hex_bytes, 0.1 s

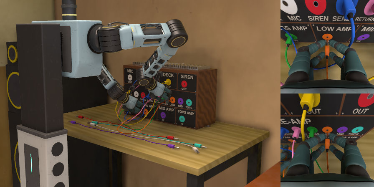R 132 355 1844, 54 58 62, 75 0 -66, 6, tips 19 -11 131, 19 11 131, -19 12 132, -19 -12 132. L -8 447 1971, 54 57 61, 75 0 -66, 7, tips 19 12 131, 19 -11 131, -19 -13 131, -19 12 131. Base. Camera 511, 0 18 98, 100 0 0

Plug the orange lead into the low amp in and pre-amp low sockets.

82180282E813808801F128008008008008008008008008008008008008237FB82F7FE814801F0D800800800800800800800800800800800800800800800
